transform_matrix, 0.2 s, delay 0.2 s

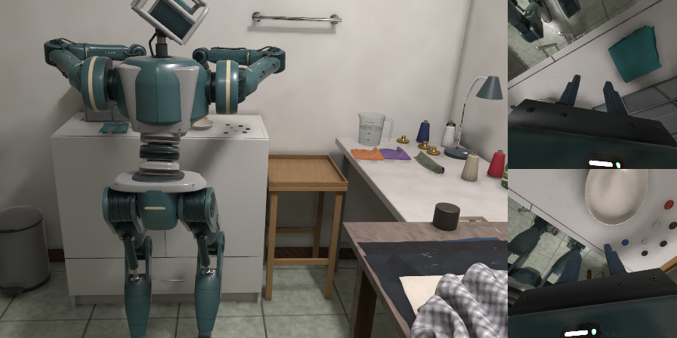R 403 -102 975, 0 -1 -100, 79 -62 1, 43. L 419 159 979, 0 0 -100, 62 79 0, 44. Base. Camera -1511 -230 1416, 94 -5 -35, -4 -100 4
right matrix: 0.617 0.787 0.001 0.403 0.787 -0.617 -0.010 -0.102 -0.007 0.007 -1.000 0.975; gripper: 0.043
left matrix: -0.787 0.617 0.002 0.419 0.617 0.787 0.004 0.159 0.001 0.004 -1.000 0.979; gripper: 0.044
base: 0.000 0.000 0.000

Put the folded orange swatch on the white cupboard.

right matrix: 0.617 0.787 0.001 0.403 0.787 -0.617 -0.008 -0.104 -0.005 0.006 -1.000 0.975
left matrix: -0.787 0.617 0.002 0.419 0.617 0.787 0.004 0.157 0.001 0.004 -1.000 0.979
base: 0.004 -0.034 -0.122
